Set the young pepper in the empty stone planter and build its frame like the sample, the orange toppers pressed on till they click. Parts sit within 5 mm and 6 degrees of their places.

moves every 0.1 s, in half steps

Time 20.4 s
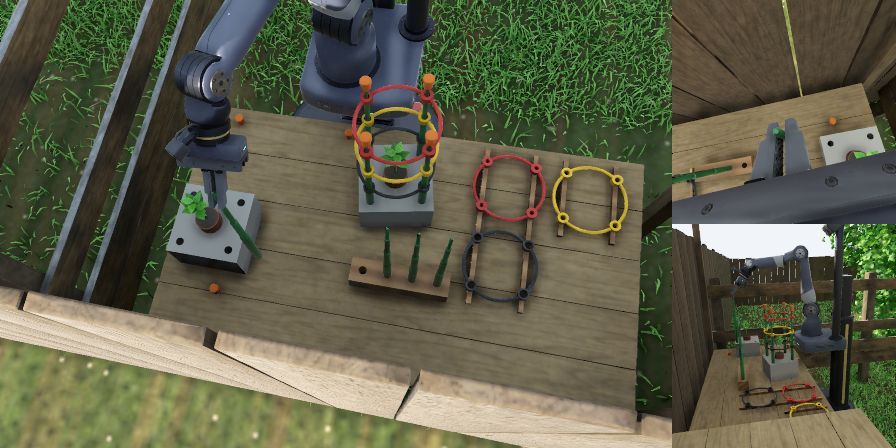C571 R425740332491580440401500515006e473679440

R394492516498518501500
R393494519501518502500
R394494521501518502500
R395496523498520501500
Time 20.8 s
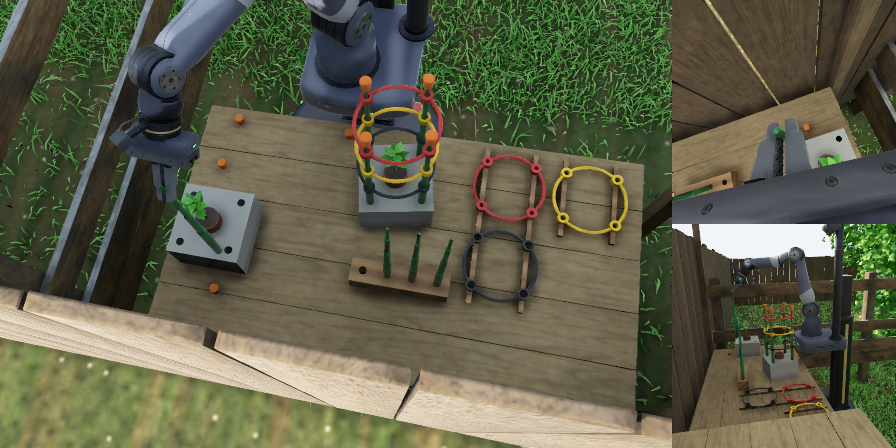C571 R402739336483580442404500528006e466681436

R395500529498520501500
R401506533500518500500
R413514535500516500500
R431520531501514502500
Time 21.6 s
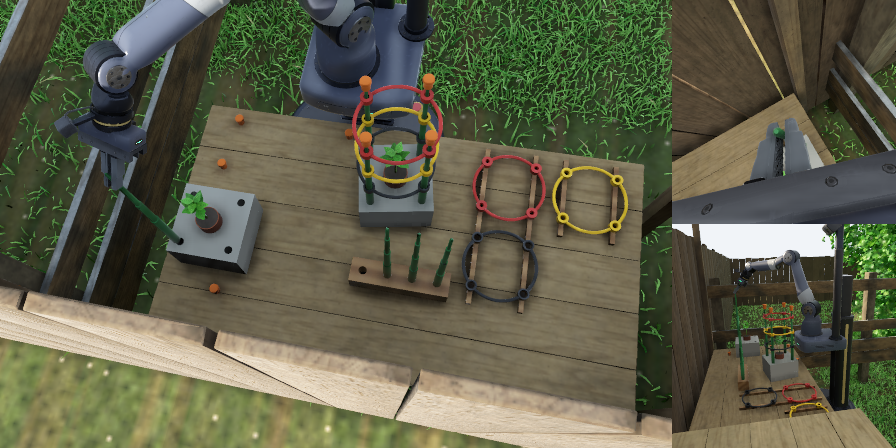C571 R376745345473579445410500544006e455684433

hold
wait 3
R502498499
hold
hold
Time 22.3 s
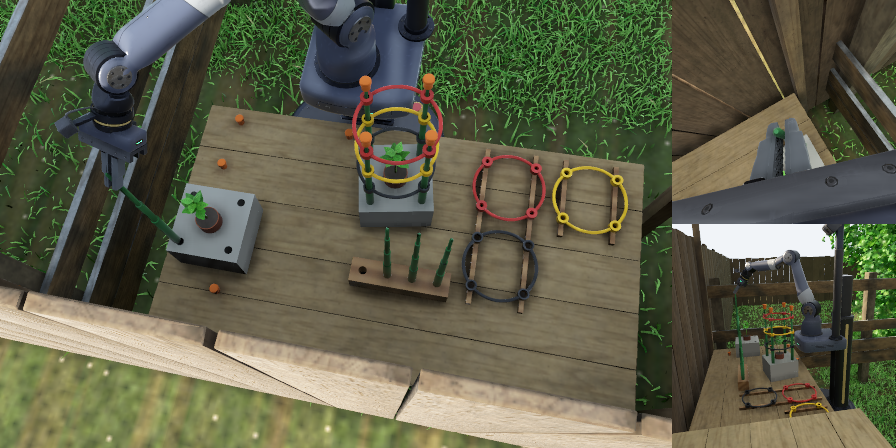C571 R376745345473579445410500544006e455684433

hold
R503504501
R504512500
R503516501
R501516502
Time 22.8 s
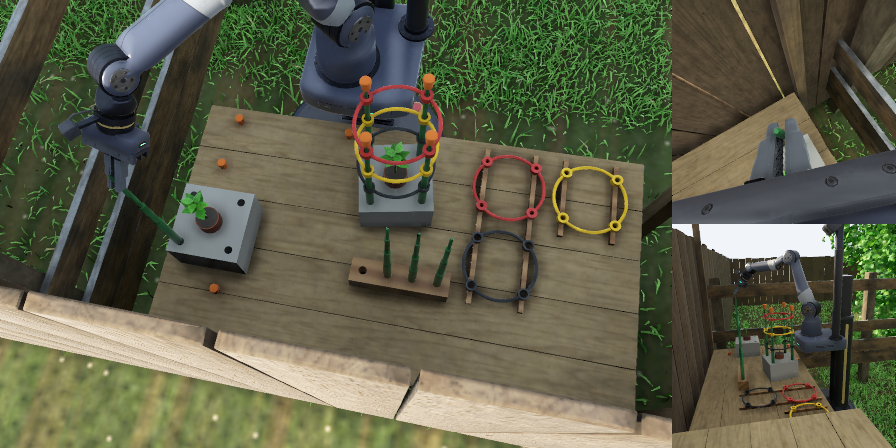C571 R377747344473579445410500544006e455684432

R501514502
R501510502
R500504500
hold
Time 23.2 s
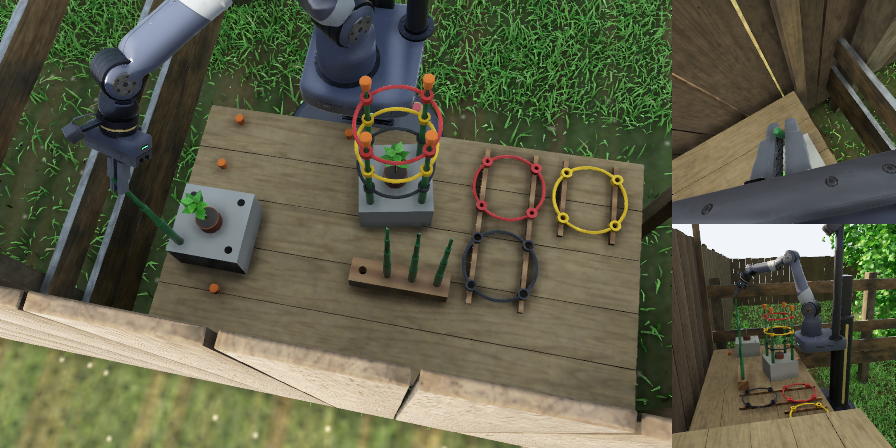C571 R377750345473580446410500544006e454684432

hold
R502520499
R502542499
R500556500
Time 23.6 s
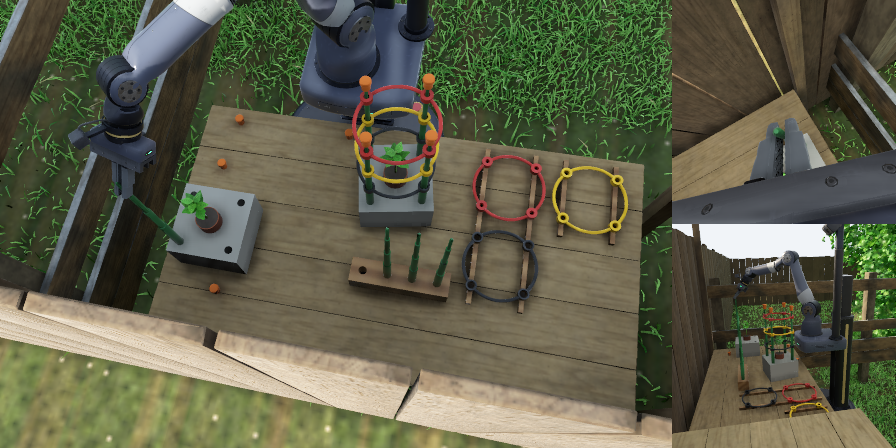C571 R377756344473580446410500544006e453685431

R501554502
R501546502
R501534502
R501516502
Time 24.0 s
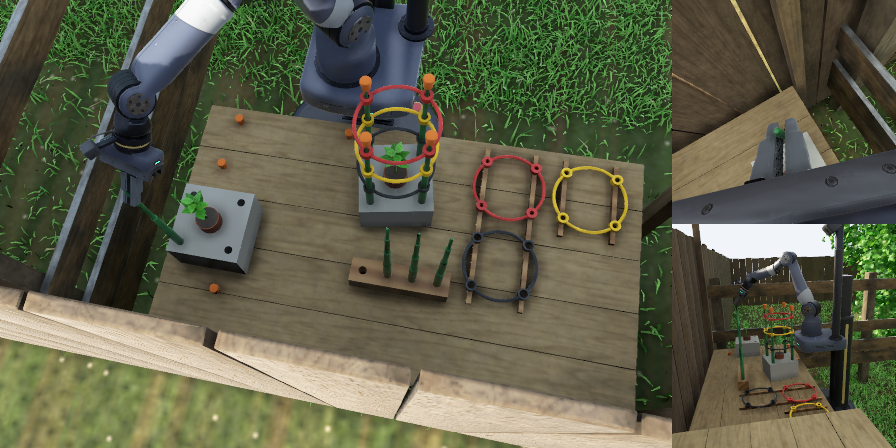C571 R377765344473579445410500544006e451686429

hold
hold
R501500502500500500540
hold
hold
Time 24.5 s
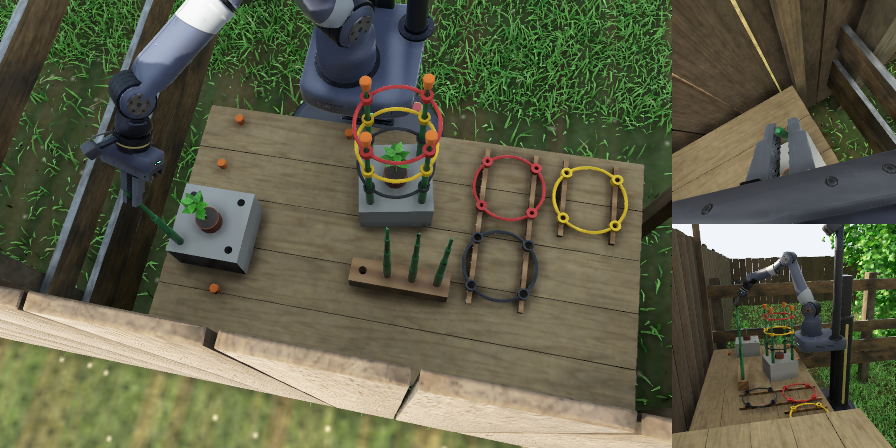C571 R377765345473579445410500544016e451686429

hold
hold
hold
hold
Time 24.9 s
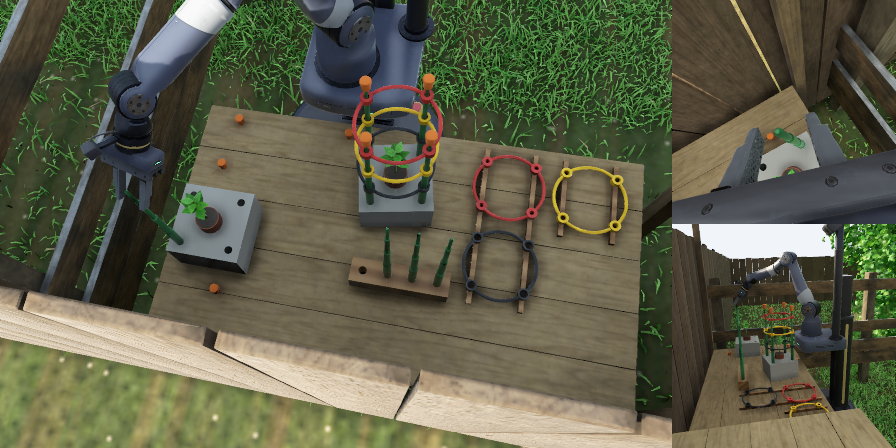C571 R377765344473579445410500544046e451686429

hold
R506488508
R515468520
R538458528502496499500
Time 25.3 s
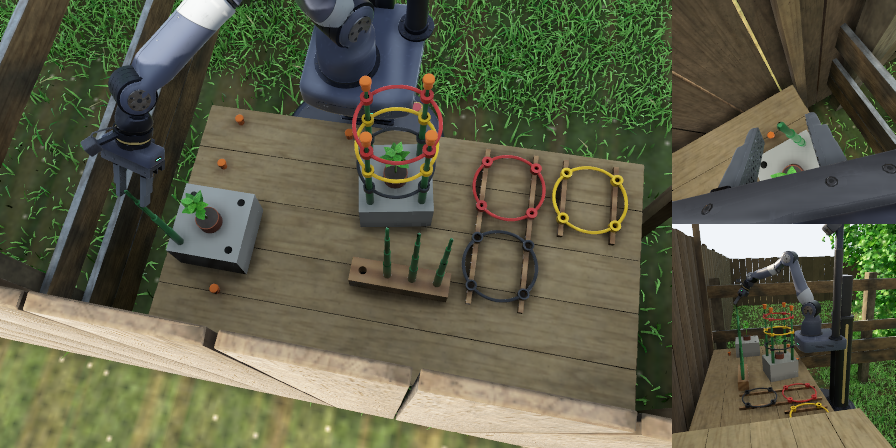C571 R378762346473579445410500544046e453685431

R571462529504490500500
R595472519504486500500
R610480504502482499500
R611490490502480499500
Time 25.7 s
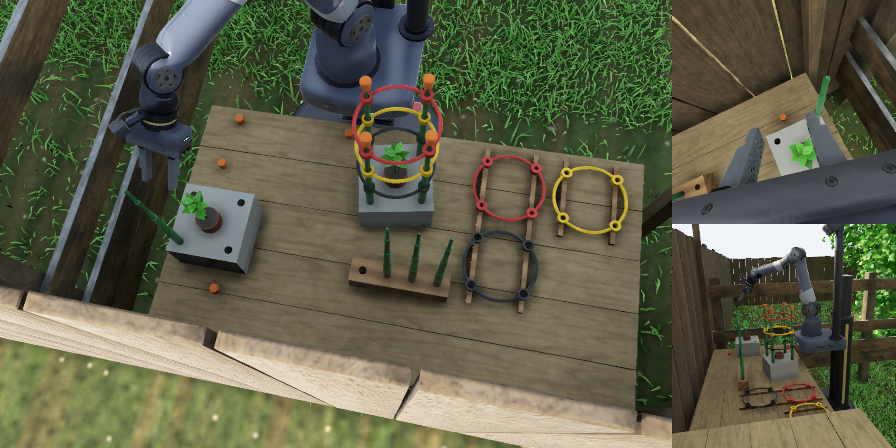C571 R397756350478581445406499535046e465680440

R612496483501480497500
R611498481501478497500
R611498481501478497500
R613500480499478498500
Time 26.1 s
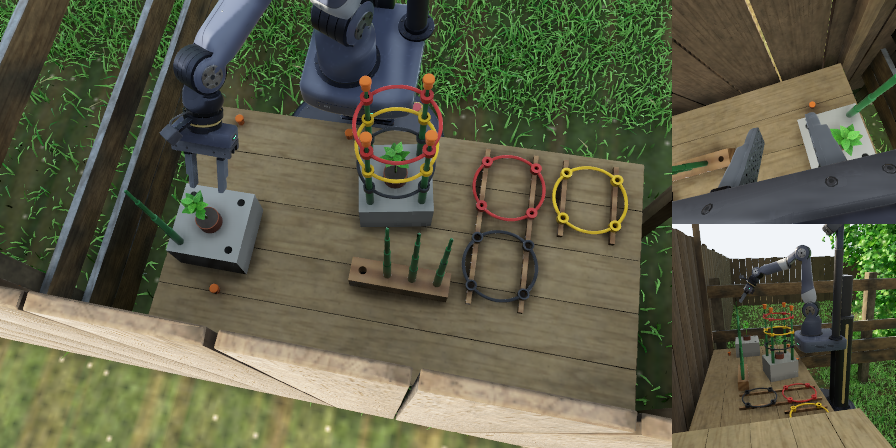C571 R421755346488581443402499520046e474678445

R613502479498478496500
R613502479498476496500
R611502479498476496500
R611502481499476498500
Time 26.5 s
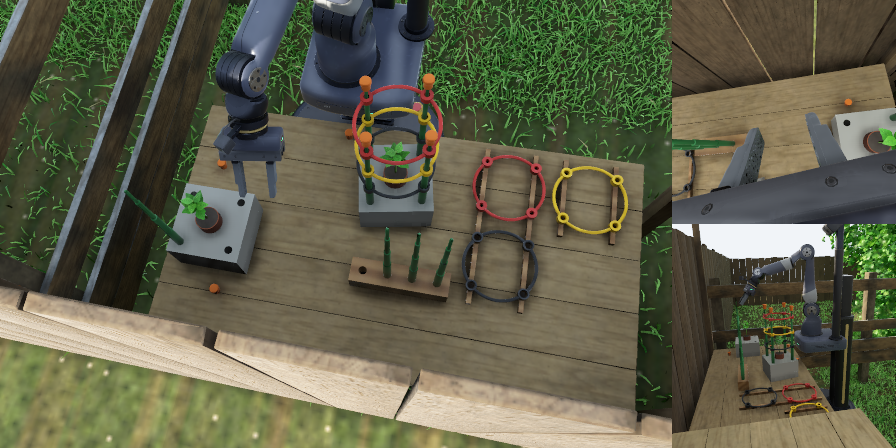C571 R446756342499581441400501503046e478677449

R611502481499476498500
R612504483498476496500
R612506483498476496500
R611506481499476498500
